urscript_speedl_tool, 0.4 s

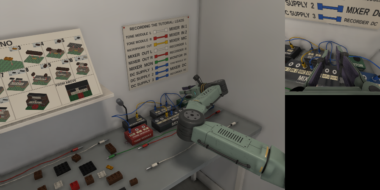R 205 534 1118, -58 37 73, 76 -8 65, 20. Base. Camera 706, -3 43 90, 100 8 0

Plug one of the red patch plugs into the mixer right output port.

speedl(in_tool([-0.077, 0.153, -0.105, 0.24, -0.82, -0.51]), a=5)
rq_move(214)
set_base([0.000, 0.000, 0.000])
